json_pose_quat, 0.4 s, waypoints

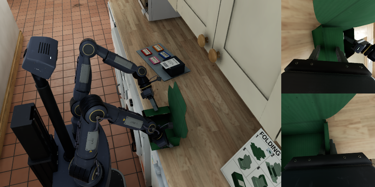R 504 -114 25, 55 -2 -84, -3 -100 0, 9. L 483 108 81, 26 -66 -71, -23 -75 62, 52. Base. Camera 233 -860 1164, 12 71 -69, 98 -21 -5
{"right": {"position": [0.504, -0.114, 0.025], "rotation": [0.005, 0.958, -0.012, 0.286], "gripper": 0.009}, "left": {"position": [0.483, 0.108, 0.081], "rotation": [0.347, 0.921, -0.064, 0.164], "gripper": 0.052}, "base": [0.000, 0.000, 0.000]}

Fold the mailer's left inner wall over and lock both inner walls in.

{"right": {"position": [0.503, -0.112, 0.023], "rotation": [0.003, 0.956, -0.008, 0.294], "gripper": 0.006}, "left": {"position": [0.494, 0.104, 0.058], "rotation": [0.160, 0.959, -0.036, 0.232], "gripper": 0.030}}
